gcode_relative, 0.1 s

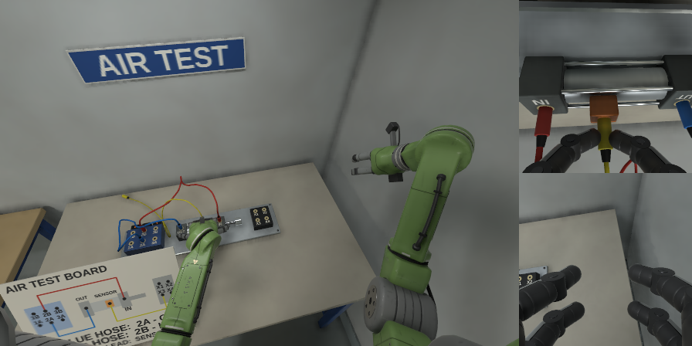R 590 -294 386, 61 13 -78, 14 -99 -5, 39, tips 18 -28 147, 18 27 146, -18 28 147, -18 -28 147. L 549 227 86, 62 26 -75, -29 95 9, 126, tips 18 89 140, 18 -88 138, -18 -11 146, -18 11 144. Base. Camera 113 2 862, 68 2 -73, 3 -100 0

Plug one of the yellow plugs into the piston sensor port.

T1 G91 G1 X0.0 Y0.0 Z0.0 A0.0 B0.0 C0.0 S39.7
T2 G91 G1 X-0.3 Y0.3 Z-2.0
